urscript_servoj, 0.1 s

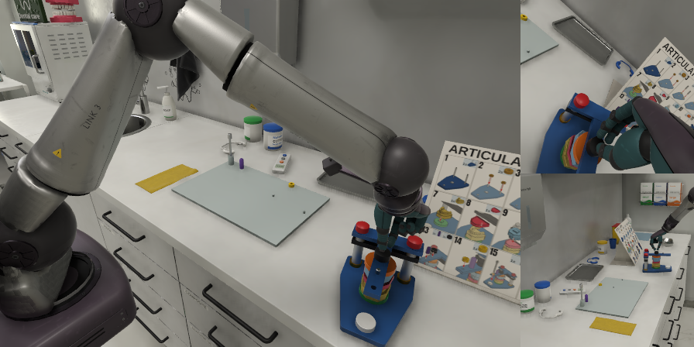R joints 35 39 -23 84 60 50 -89, 498 -376 154, -1 -1 -100, 100 2 -1, 4, tips 15 37 125, 24 56 125, 6 56 126, -10 40 66, -21 39 59. Torso joints 680. Base. Camera -4 -484 549, 68 56 -48, 63 -77 -1
servoj([0.6030, 0.6790, -0.4049, 1.4747, 1.0431, 0.8728, -1.5476])
rq_move(245)
set_thumb([0.015, 0.037, 0.125])
set_index([0.024, 0.056, 0.125])
set_middle([0.006, 0.056, 0.126])
set_ring([-0.010, 0.040, 0.066])
set_little([-0.021, 0.039, 0.059])
set_torso([0.680])
set_base([0.000, 0.000, 0.0000])

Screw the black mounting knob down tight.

servoj([0.7500, 0.8394, -0.2920, 1.1722, 0.9036, 1.3062, -1.9083])
rq_move(244)
set_index([0.024, 0.057, 0.125])
set_ring([-0.010, 0.041, 0.065])
set_little([-0.021, 0.039, 0.060])
set_base([0.000, 0.000, 0.0001])
